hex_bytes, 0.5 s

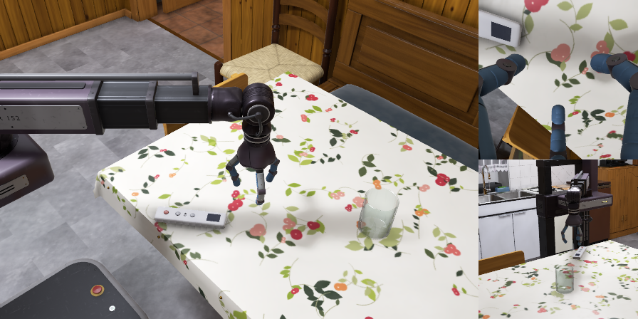R 42 850 848, 0 100 0, 94 0 -33, 78, tips 0 -47 147, 41 23 147, -40 23 147. Camera 1773, 0 67 74, 100 0 0

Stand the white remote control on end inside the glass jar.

73D60D8007F8802C85732800800800800800800800800800
